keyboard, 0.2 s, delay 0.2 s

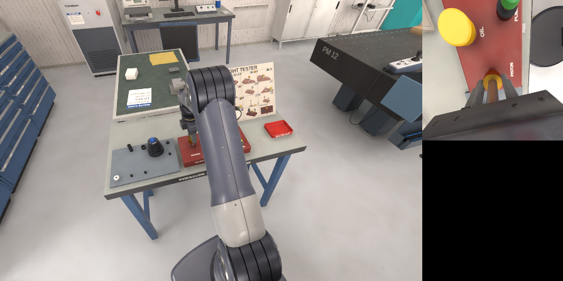R -88 644 620, 0 100 0, 43 0 -90, 39. Camera 1552, 0 73 68, 100 0 0

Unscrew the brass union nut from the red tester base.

> q26 x9
